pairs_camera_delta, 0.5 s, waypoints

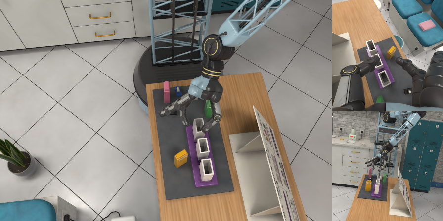R 106 48 1094, -23 91 34, -94 -29 16, 42, tips 0 -34 175, 30 122 160, 0 31 177, -30 121 160. Camera 1229, -1 -45 -89

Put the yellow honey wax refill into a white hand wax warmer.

position x=-21 y=+46 z=-3 rotation rx=+2.7 ry=+11.3 rz=+20.2 grip=+1 thumb thumb_x=+0 thumb_y=+0 thumb_z=+1 index index_x=+0 index_y=+2 index_z=-2 middle middle_x=+0 middle_y=+1 middle_z=+1 ring ring_x=+0 ring_y=+3 ring_z=-3
